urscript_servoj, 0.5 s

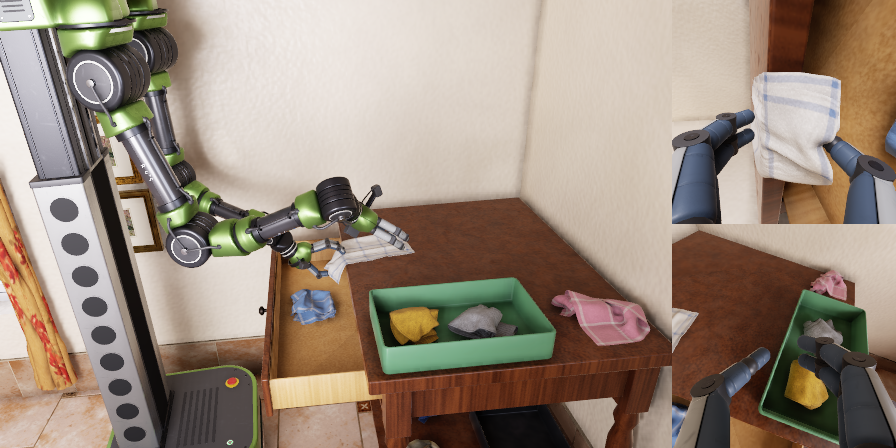R joints 18 12 102 50 -95 45, 651 -270 977, 76 9 -64, 29 -93 21, 30, tips 0 -24 146, 12 23 147, -12 23 147. L joints -28 -6 79 -20 -44 37, 550 64 744, 96 -4 -29, -29 1 -96, 64, tips 0 41 145, 12 -40 147, -12 -40 146. Torso joints 651. Base. Camera 372 -1309 1542, 12 89 -43, 99 -16 -5
servoj([0.3132, 0.2017, 1.7825, 0.8716, -1.6635, 0.7808]) # right
rq_move(195) # right
set_thumb([0.000, -0.024, 0.146]) # right
set_index([0.012, 0.023, 0.147]) # right
set_middle([-0.012, 0.023, 0.147]) # right
servoj([-0.4966, -0.1059, 1.3726, -0.3538, -0.7685, 0.6499]) # left
rq_move(126) # left
set_thumb([0.000, 0.041, 0.145]) # left
set_index([0.012, -0.040, 0.147]) # left
set_middle([-0.012, -0.040, 0.146]) # left
set_torso([0.651])
set_base([0.000, 0.000, 0.0000])

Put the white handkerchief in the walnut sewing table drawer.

rq_move(194) # right
servoj([-0.5075, -0.1252, 1.4014, -0.3579, -0.7807, 0.6597]) # left
rq_move(124) # left
set_thumb([0.000, 0.040, 0.146]) # left
set_index([0.012, -0.039, 0.147]) # left
set_middle([-0.012, -0.039, 0.146]) # left
